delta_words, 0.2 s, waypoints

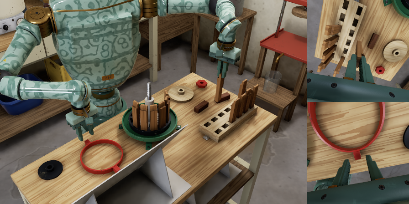R -267 863 903, 0 100 0, -73 0 -68, 38. L 273 710 1094, 1 100 -1, -78 1 62, 9. Base. Camera 921, 0 61 79, 100 1 0

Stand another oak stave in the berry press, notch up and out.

R right 0 L left 57 up 16 away 21 ccw 7 close 9 B500500500
